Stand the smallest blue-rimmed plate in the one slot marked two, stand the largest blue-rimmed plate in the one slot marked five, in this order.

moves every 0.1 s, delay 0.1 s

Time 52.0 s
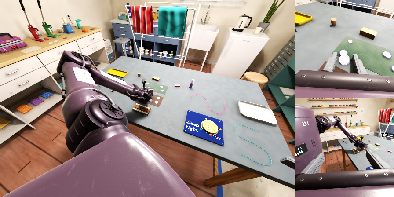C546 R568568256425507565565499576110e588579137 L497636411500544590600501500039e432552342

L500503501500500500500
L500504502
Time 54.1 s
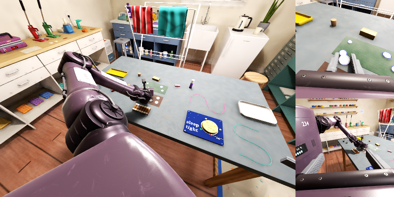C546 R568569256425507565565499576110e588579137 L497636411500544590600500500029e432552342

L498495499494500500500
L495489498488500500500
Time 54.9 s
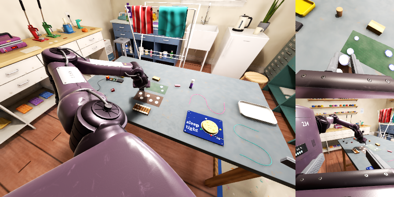C546 R568569256425507565565499576110e588579137 L490628406499577563600500501029e425546335

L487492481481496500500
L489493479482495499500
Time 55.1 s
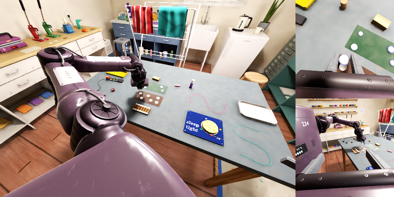C546 R568569256425507565565499576110e588579137 L487627403498584555600500503029e424546335

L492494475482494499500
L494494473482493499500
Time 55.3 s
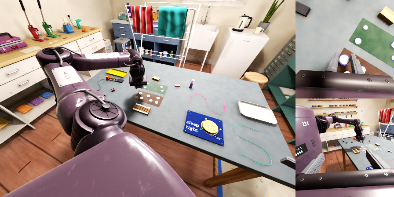C546 R568569256425507565565499576110e588579137 L485625397497592540600500509029e424546335

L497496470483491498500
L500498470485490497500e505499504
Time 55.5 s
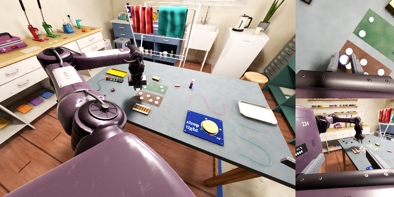C546 R568569256425507565565499576110e588579137 L484625391496596527599500515029e425546335

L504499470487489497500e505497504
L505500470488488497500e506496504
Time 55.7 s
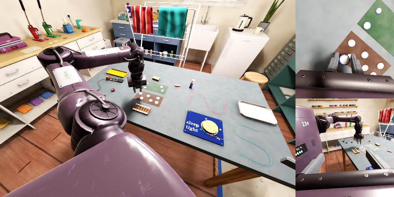C546 R568569256425507565565499576110e588579137 L484625384496598517597500524029e425545336

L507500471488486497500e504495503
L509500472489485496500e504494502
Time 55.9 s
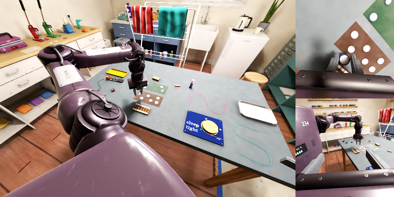C546 R568569256425507565565499576110e588579137 L486625378497600508594500534029e426544336

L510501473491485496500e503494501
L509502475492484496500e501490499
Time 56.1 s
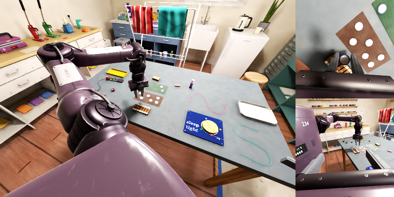C546 R568568256425507565565499576110e588579137 L488625372500600500589500545029e426542336

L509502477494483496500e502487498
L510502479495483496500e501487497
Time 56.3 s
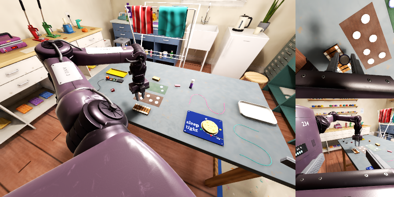C546 R568569256425507565565499576110e588579137 L490626368503600496583500556029e426539335

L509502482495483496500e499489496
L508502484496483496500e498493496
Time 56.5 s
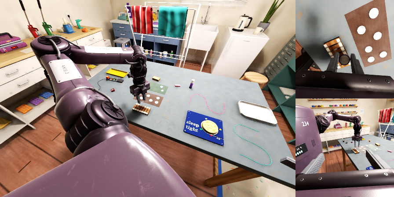C546 R568569256425507565565499576110e588579137 L492626364506600492575500567029e426536334

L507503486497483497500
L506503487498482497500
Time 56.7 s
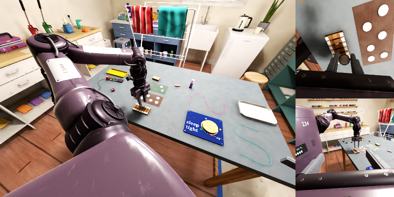C546 R568569256425507565565499576110e588579137 L494627361510599491565500576029e425536333

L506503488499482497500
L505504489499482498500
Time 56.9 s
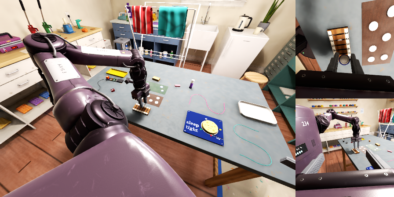C546 R568569256425507565565499576110e588579137 L495628359512599492557500582029e425535333

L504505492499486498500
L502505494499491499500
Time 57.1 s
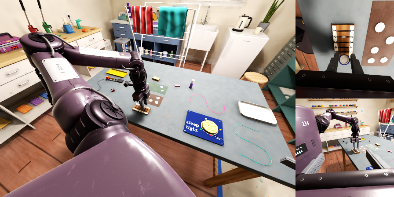C546 R568569256425507565565499576110e588579137 L496629357515599492546500589029e424535332

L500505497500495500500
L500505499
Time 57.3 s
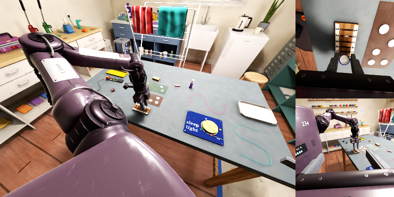C546 R568569256425507565565499576110e588579137 L497631356515599493540500592029e423535331

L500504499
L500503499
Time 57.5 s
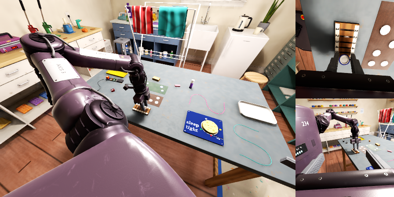C546 R568569256425507565565499576110e588579137 L497632356516599493540500592029e423535331

hold
hold
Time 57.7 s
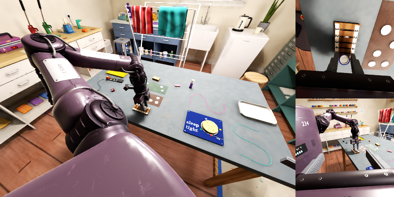C546 R568569256425507565565499576110e588579137 L497632356516599493540500592029e424535332

L499499499
hold
L499499499500500499500
L499500499499500497500
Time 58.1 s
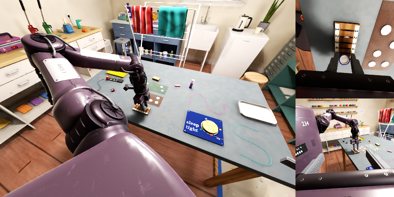C546 R568569256425507565565499576110e588579137 L497632356516598493540500592029e423535331

L498501499497500494500
L498501499496500492500
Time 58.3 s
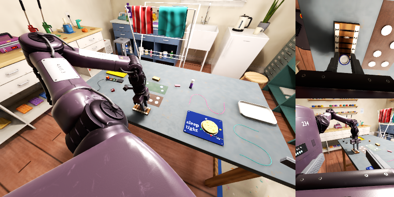C546 R568569256425507565565499576110e588579137 L497633356520598491540500592029e422534330

L498500499497500493500
L499499499499500495500
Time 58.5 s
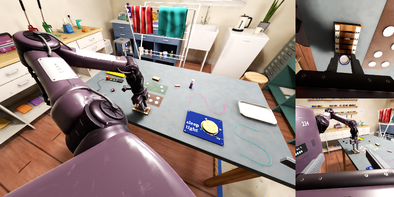C546 R568569256425507565565499576110e588579137 L496633356525596488540501592029e421532328

L500499500500500498500
hold
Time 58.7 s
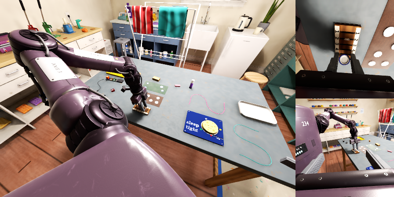C546 R568569256425507565565499576110e588579137 L496633356527596488540500592029e421532328

hold
L500500499
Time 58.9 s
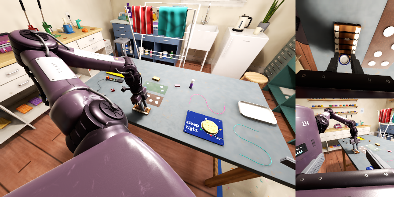C546 R568569256425507565565499576110e588579137 L496633356527596488540500592029e421532328

L500501499
hold
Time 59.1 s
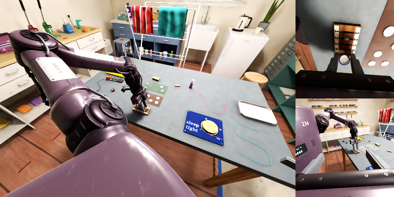C546 R568569256425507565565499576110e588579137 L496633356527596488540500592029e421532328

L499501499
L499501499
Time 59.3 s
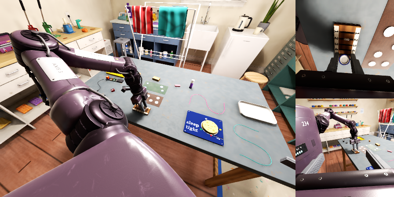C546 R568569256425507565565499576110e588579137 L496634356527596488540500592029e421532328

L499501499
L498500499501501501500
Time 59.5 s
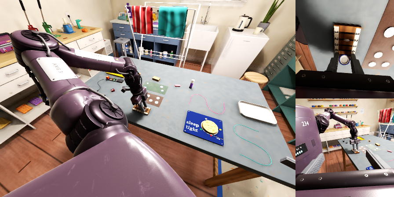C546 R568569256425507565565499576110e588579137 L496634356527596488540500592029e421532328

L497499500501501502500
L497499500502500504500
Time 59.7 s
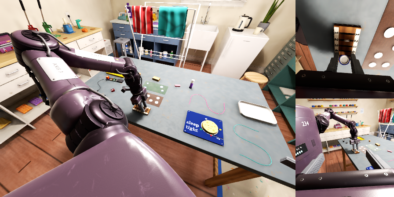C546 R568569256425507565565499576110e588579137 L496634356525596489541500591030e421532328

L497500501503499506500
L497501500503500508500
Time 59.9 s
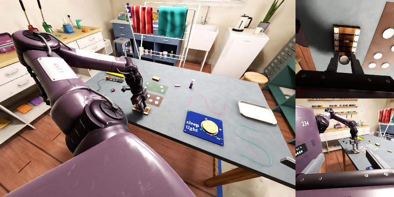C546 R568569256425507565565499576110e588579137 L495634357521597491540500592030e422533329

L498501500504500509500
L499500500503500506500
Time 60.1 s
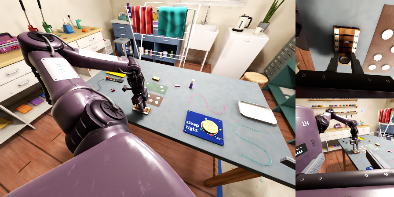C546 R568569256425507565565499576110e588579137 L495635357515599493540500591030e424535332

hold
hold
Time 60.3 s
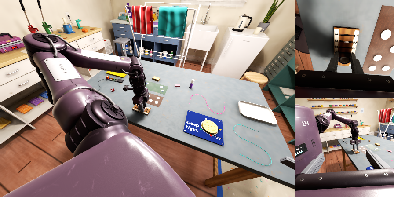C546 R568569256425507565565499576110e588579137 L495635357513599494540500591030e424535332

L499500499500500500509
hold
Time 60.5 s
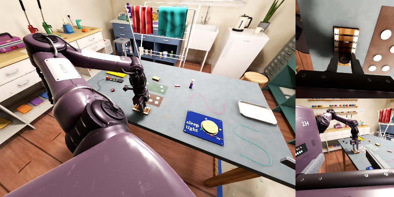C546 R568569256425507565565499576110e588579137 L495635357513599494540500591029e424535332

hold
hold
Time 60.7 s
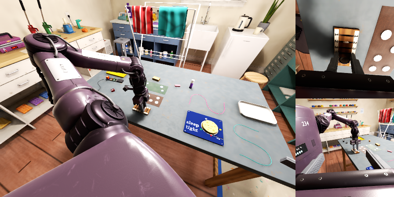C546 R568569256425507565565499576110e588579137 L495635357513599494540500591029e424535332

hold
hold
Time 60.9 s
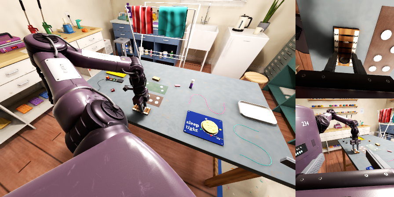C546 R568569256425507565565499576110e588579137 L495635357513599494540500591039e424535332

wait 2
L501482498
L504465497
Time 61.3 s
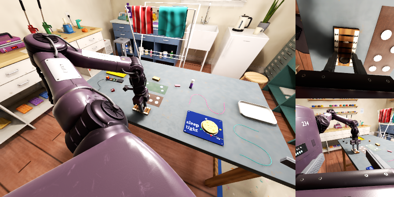C546 R568569256425507565565499576110e588579137 L495634357513599494540500591039e424534332

L508458495
L512459493e503495500
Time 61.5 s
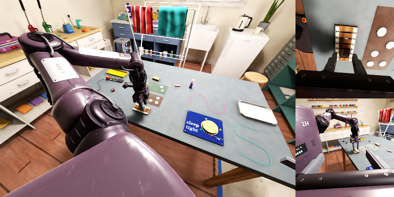C546 R568569256425507565565499576110e588579137 L496625356513599494540500592039e423533330

L513467493e507490502
L512477493e508492504
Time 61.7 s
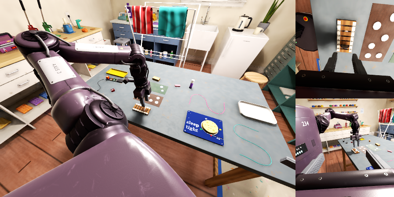C546 R568568256425507565565499576110e588579137 L499616355513599495540500592039e424531330

L507488496e505497504
hold
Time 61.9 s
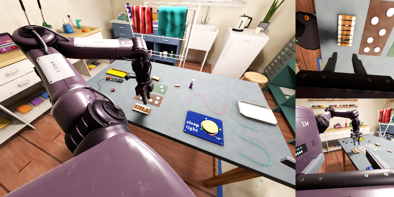C546 R568569256425507565565499576110e588579137 L501612354513599495540500592039e425530331

hold
hold
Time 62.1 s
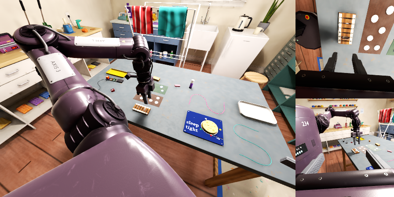C546 R568569256425507565565499576110e588579137 L501612354513599494540500592039e425530331

L500499499
hold
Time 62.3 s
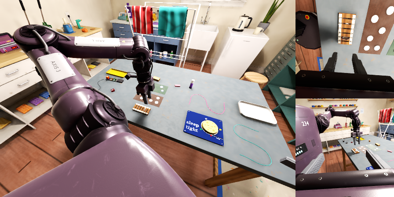C546 R568569256425507565565499576110e588579137 L502612354513599494540500592039e425530331

hold
hold
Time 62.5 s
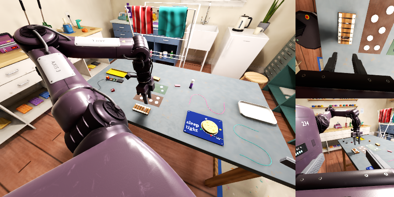C546 R568569256425507565565499576110e588579137 L502612354513599494540500591039e425530331

hold
hold
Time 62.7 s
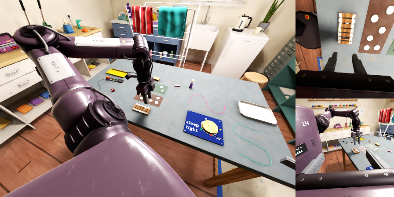C546 R568569256425507565565499576110e588579137 L502612354513599494540500591039e425530331

hold
hold
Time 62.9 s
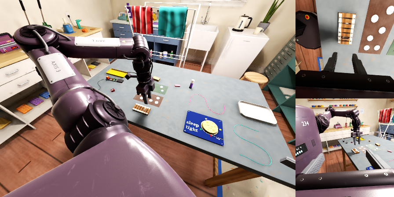C546 R568569256425507565565499576110e588579137 L502612354513599494540500591039e425530331

hold
hold
